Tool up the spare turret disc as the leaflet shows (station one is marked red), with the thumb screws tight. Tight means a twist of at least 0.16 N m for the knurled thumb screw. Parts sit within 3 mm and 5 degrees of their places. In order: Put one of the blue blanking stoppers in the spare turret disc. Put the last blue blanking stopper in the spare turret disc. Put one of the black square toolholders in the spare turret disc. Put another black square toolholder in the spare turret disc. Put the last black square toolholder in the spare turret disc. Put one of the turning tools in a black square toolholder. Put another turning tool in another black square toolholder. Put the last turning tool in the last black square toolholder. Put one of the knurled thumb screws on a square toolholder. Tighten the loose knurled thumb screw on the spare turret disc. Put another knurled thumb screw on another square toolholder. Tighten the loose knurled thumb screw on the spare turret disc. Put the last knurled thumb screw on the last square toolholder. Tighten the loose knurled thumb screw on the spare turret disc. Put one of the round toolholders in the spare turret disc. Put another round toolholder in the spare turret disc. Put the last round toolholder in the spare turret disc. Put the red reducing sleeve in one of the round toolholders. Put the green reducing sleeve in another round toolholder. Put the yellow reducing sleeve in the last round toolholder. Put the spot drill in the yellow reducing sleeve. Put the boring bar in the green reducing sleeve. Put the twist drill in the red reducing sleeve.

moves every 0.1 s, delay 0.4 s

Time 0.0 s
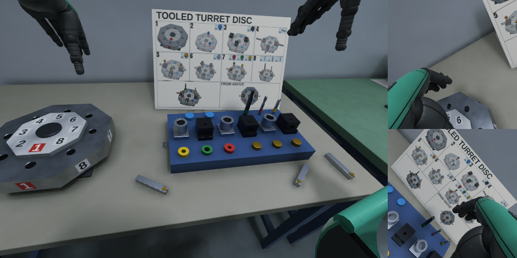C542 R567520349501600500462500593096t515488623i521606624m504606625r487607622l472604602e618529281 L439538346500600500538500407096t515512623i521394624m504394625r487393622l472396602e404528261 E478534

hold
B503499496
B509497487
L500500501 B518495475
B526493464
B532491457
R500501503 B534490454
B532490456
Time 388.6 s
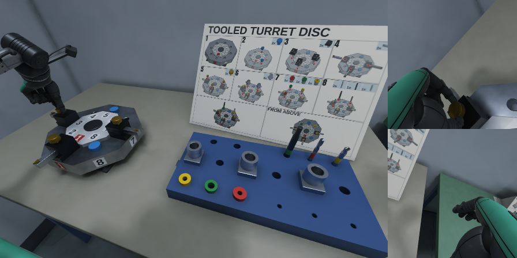C540 R619521272500600500567500574096t515488623i521606624m504606625r487607622l472604602e624530195 L381573371500600500585500447013t513474625i516437625m507456569r490458561l478459556e382535275 E517532

hold
Lt502489498i501509497
Lt501497499i501501499
Lt500503500i501495500
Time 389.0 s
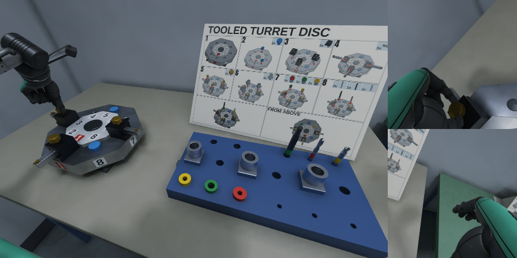C540 R619521272500600500567500574096t515488623i521606624m504606625r487607622l472604602e624530195 L381573371500600500585500447013t513474625i516437626m507456569r490458561l478459556e382535275 E517532

Lt500503500
Li499496500
Lt501501500
Lt502501500i498499500
Lt499500500i501500500
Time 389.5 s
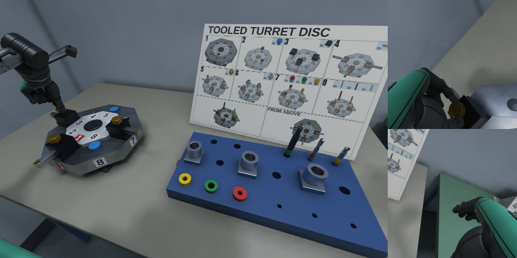C540 R619521272500600500567500574096t515488623i521606624m504606625r487607622l472604602e624530195 L381573371500600500585500447016t513476625i517434626m507456569r490458561l478459556e382535275 E517532

Lt500499500i500499500m500500502r500500501
Lt501499500i499499500m499501505r500500502l500500502
hold
L500498500r500500502
L500491500m500500501l500501501
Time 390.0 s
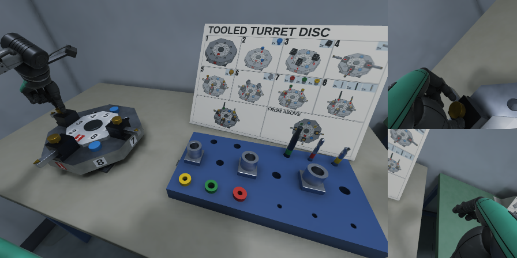C540 R619521272500600500567500574096t515488623i521606624m504606625r487607622l472604602e624530195 L381573371500600500585500447019t513477625i517431626m507456570r490458562l478459556e382535275 E517532

L500486500r500501501
L500489500r500501501
Ll501501501
Lr500501501
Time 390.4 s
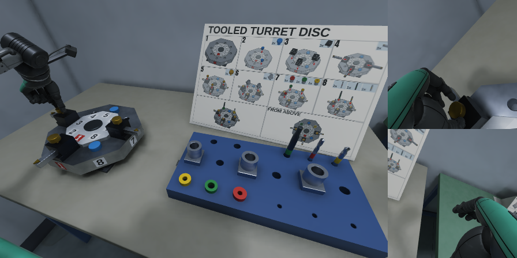C540 R619521272500600500567500574096t515488623i521606624m504606625r487607622l472604602e625530195 L381572371500600500585500447018t515477625i515430626m506457574r490458564l478459558e382534275 E517532

hold
hold
Lt500502500i500497500m500500502
Lt500510501i500487501m499500513
Lt500520502i503479502m499483537
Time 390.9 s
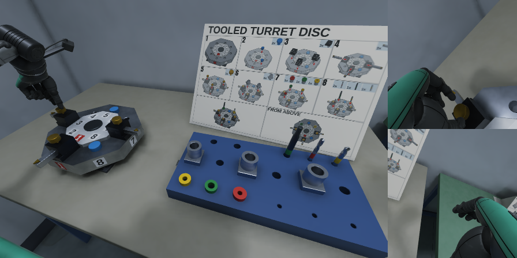C540 R619521272500600500567500574096t515488623i521606624m504606625r487607622l472604602e625530195 L381569371500600500585500447018t515477625i515430626m506457574r490460566l479461559e382534275 E517532

Lt500529499i507473499m499452547
Lt501523498i506480498m501441535
Lt500516496i505487497m501453513
Lt500508498i503493498m501479501
Lm501492499
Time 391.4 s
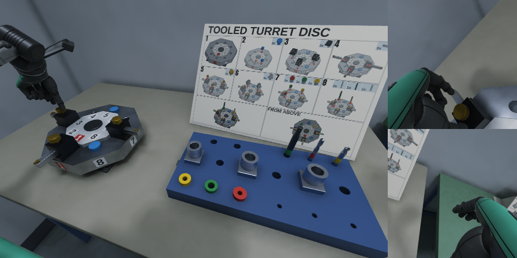C540 R619521272500600500567500574096t515488623i521606624m504606625r487607622l472604602e624530195 L381569371500600500585500447056t515496626i518408627m505441612r490460566l479461559e382534275 E517532

hold
Lt500498501i500502501m500501500
Lt500492501i500511501m500508500
Lt500488501i500515501m500512500
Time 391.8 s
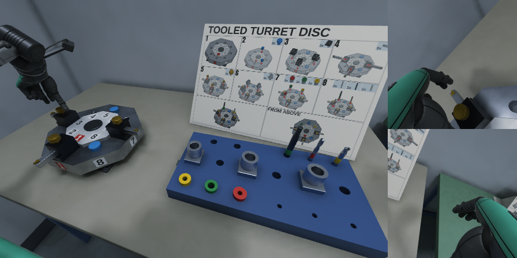C540 R619521272500600500567500574096t515488623i521606624m504606625r487607622l472604602e624530195 L381569371500600500585500447096t515512623i524395624m506395625r490460566l479461559e382534275 E517532

Lt500487501i500512500m500512500
Li500510499m500512500
Li500512500m500512500
Lt500497498i500512500m500512500
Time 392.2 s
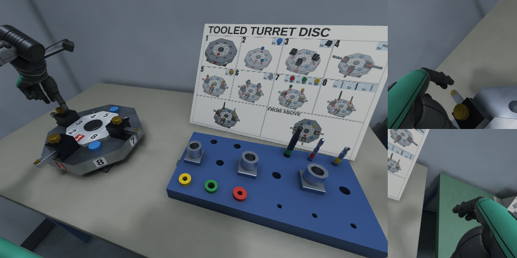C540 R619521272500600500567500574096t515488623i521606624m504606625r487607622l472604602e624530195 L381569371500600500585500447088t515506624i524405626m506401625r490460566l479461559e382534275 E517532

Lt500492499i500513500m500512500
Lt500490500i500505500m500512500
Lt500489500i500505500m500505500
Lt500489500i500503500m500505500
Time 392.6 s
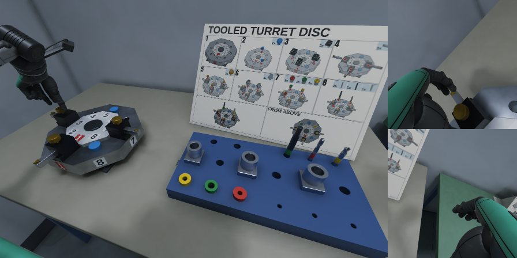C540 R619521272500600500567500574096t515488623i521606624m504606625r487607622l472604602e624530195 L381569371500600500585500447063t515496625i524419625m506416625r490460566l479461559e382534275 E517532

Lt500499500i500502500m500501500
Lt501491498i499507499m500508498r500500499l500500499
Lt500498500i500501500m500501500r500500501l500500501
Lt500495500i500502500m500502500r500500501l500500501
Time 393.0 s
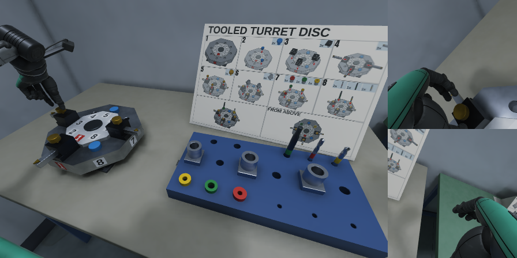C540 R619521272500600500567500574096t515488623i521606624m504606625r487607622l472604602e624530195 L381569371500600500585500447042t515483625i524427625m506426625r490460566l479461559e382534275 E517532

Lt501487498i500505499m500504499r500500498l500500498
Lt500499500i500498500m500498500r499500500l501500500
L500501500m500497501l500500501
L500502499r500500501l500500501
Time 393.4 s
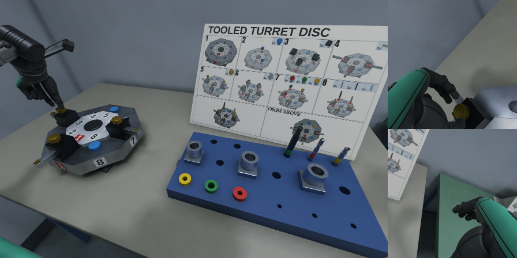C540 R619521272500600500567500574096t515488623i521606624m504606625r487607622l472604602e624530195 L381569371500600500585500447033t515479624i523431625m506430625r490460566l479461560e382534275 E517532

L501504499
L501504499
L500505499
L500506499
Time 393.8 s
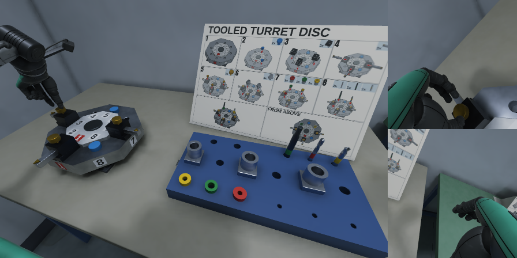C540 R619521272500600500567500574096t515488623i521606624m504606625r487607622l472604602e624530195 L381570371500600500585500447033t515477624i523429625m506429625r490460566l479461560e382534275 E517532

L500506499
L500505500
L500503500
hold
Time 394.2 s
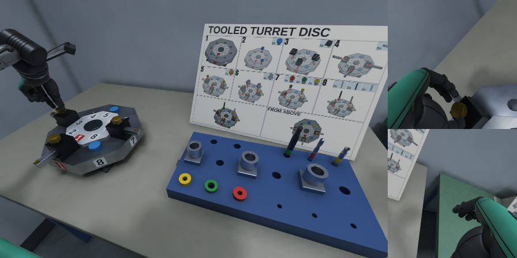C540 R619521272500600500567500574096t515488623i521606624m504606625r487607622l472604602e624530195 L381572370500600500585500447034t515477624i523429625m506429625r490460566l479461559e382535274 E517532

hold
Lt500499500m500502500
Lt500495500i500504500m500505500
Lm500505499
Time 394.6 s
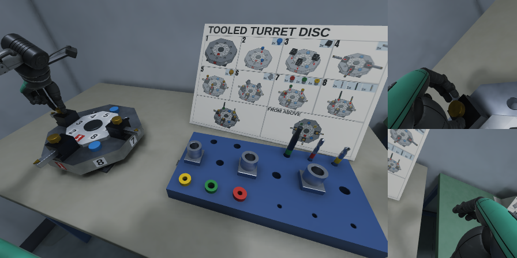C540 R619521272500600500567500574096t515488623i521606624m504606625r487607622l472604602e624530195 L381573370500600500585500447034t515477624i523429625m506429625r490460566l479461559e381535274 E517532

Li500504500m500506500
Lt500501500i500504500m500505500
L500500500i500504500m500504500
Li500504500m500500499
Li500504500
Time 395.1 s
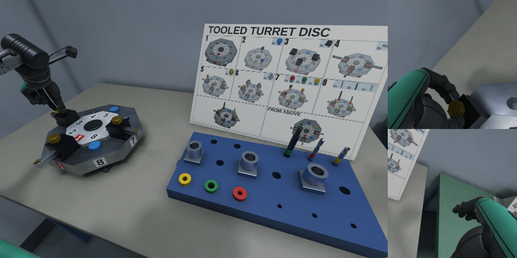C540 R619521272500600500567500574096t515488623i521606624m504606625r487607622l472604602e624530195 L381573370500600500585500447026t515474624i523433625m506434625r490460566l479461559e381535274 E517532

Lt500498500i501500500m500501500
Lt501485497i499506498m500508498r500500499l500500499
Lt502477493i498510496m499512496r500500497l501500497
L500500500500508501500
L500500500500518501500t502477493i498511497m499512495r500500497l501499497
L500499499500526500500t502477492i499511497r500500497l501499498
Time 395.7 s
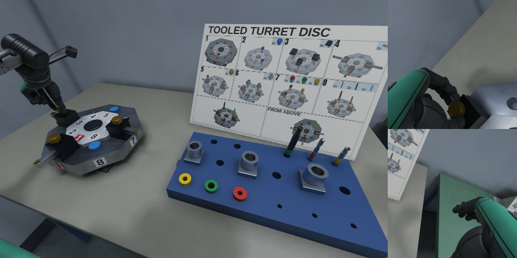C540 R619521272500600500567500574096t515488623i521606624m504606625r487607622l472604602e625530195 L381573370500600500585500447024t515474624i524436625m506436625r490460566l479461559e382535274 E517532

L500500499500528499500t502476492m500512495l500500498
L500500500500528500500t502474490i498513495m500513494r500500497l500500498
L500500500500528500500t502472489i497514495m500515493l500500498
L500500500500528500500t501470488i497515494r500499497l500499498
